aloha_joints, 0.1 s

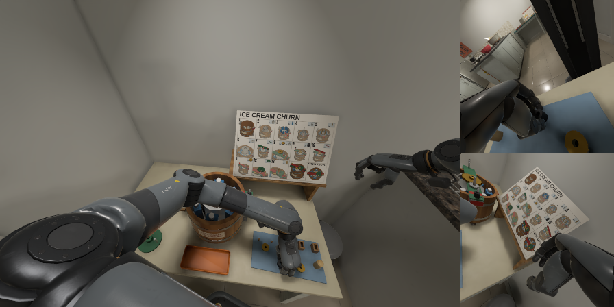R joints 79 84 -83 101 116 -44 -27, 613 -270 323, 1 1 -100, 63 78 1, 30, tips 17 24 124, 26 70 124, 6 70 125, -13 40 67. L joints 54 20 -84 87 94 -62 -80, 347 -88 31, 0 -1 -100, 83 56 0, 13, tips 17 -32 123, 25 -64 124, 6 -59 124, -13 -41 62. Torso joints 724. Base. Camera 127 33 745, 68 29 -67, 39 -92 0
[0.938, 0.349, -1.463, 1.513, 1.647, -1.090, -1.395, 0.13, 0.017, -0.032, 0.123, 0.025, -0.064, 0.124, 0.006, -0.059, 0.124, -0.013, -0.041, 0.062, 1.382, 1.459, -1.446, 1.758, 2.025, -0.761, -0.470, 0.31, 0.017, 0.024, 0.124, 0.026, 0.070, 0.124, 0.006, 0.070, 0.125, -0.013, 0.040, 0.067, 0.724, 0.000, 0.000, 0.000]

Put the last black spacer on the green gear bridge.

[0.951, 0.371, -1.450, 1.558, 1.649, -1.101, -1.366, 0.00, 0.018, -0.043, 0.120, 0.024, -0.057, 0.122, 0.006, -0.054, 0.122, -0.013, -0.041, 0.059, 1.382, 1.459, -1.446, 1.758, 2.024, -0.761, -0.469, 0.31, 0.017, 0.024, 0.124, 0.026, 0.070, 0.124, 0.006, 0.070, 0.125, -0.013, 0.040, 0.067, 0.724, 0.000, 0.000, 0.000]
